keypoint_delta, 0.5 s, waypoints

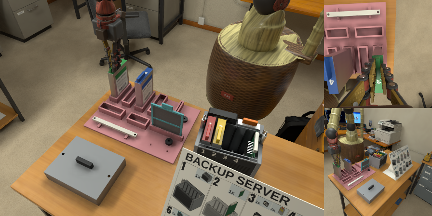R -173 558 758, 0 100 -1, -90 0 44, 9. Camera 737, 1 72 69, 100 -2 0

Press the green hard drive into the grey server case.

R508377493491499505508499496
